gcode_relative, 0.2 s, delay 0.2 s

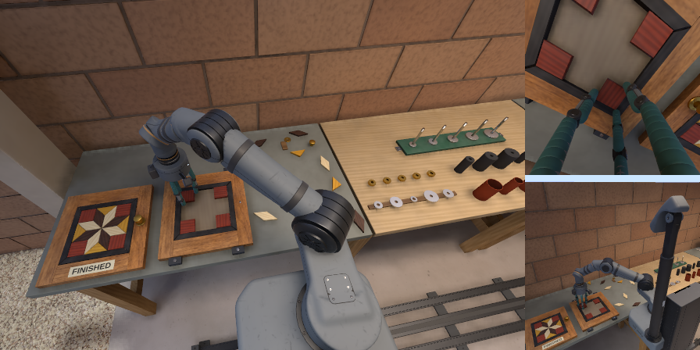R 538 352 36, -1 0 -100, -97 26 1, 58. Base. Head -10 52. Camera 14 156 767, 61 -11 -79, -17 -99 0

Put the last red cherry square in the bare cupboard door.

G91 G1 X0.0 Y0.0 Z0.0 A0.0 B-0.1 C0.0 S68.2
